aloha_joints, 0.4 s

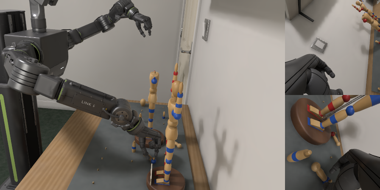R joints 100 56 -123 75 103 -25 -35, 645 -380 35, 25 -28 -93, 74 67 0, 12, tips 12 22 105, 12 57 106, 5 37 56, -8 34 51, -18 33 46. L joints 116 56 -82 109 83 -63 17, 542 167 371, 42 1 -91, -72 61 -33, 17, tips 13 -19 104, 12 -60 105, 6 -37 62, -8 -33 55, -18 -33 50. Torso joints 587. Base. Camera 672 -1070 538, -10 92 -38, 99 13 6
[2.030, 0.977, -1.428, 1.903, 1.448, -1.102, 0.303, 0.21, 0.013, -0.019, 0.104, 0.012, -0.060, 0.105, 0.006, -0.037, 0.062, -0.008, -0.033, 0.055, -0.018, -0.033, 0.050, 1.742, 0.971, -2.141, 1.309, 1.799, -0.444, -0.608, 0.14, 0.012, 0.022, 0.105, 0.012, 0.057, 0.106, 0.005, 0.037, 0.056, -0.008, 0.034, 0.051, -0.018, 0.033, 0.046, 0.587, 0.000, 0.000, 0.000]

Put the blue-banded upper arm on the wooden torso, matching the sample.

[2.030, 0.977, -1.428, 1.903, 1.448, -1.102, 0.302, 0.21, 0.013, -0.020, 0.104, 0.012, -0.060, 0.105, 0.006, -0.037, 0.062, -0.008, -0.033, 0.055, -0.018, -0.033, 0.049, 1.754, 0.975, -2.137, 1.314, 1.797, -0.459, -0.605, 0.16, 0.012, 0.020, 0.105, 0.012, 0.058, 0.106, 0.005, 0.035, 0.061, -0.008, 0.034, 0.056, -0.018, 0.034, 0.048, 0.587, 0.000, 0.000, 0.000]
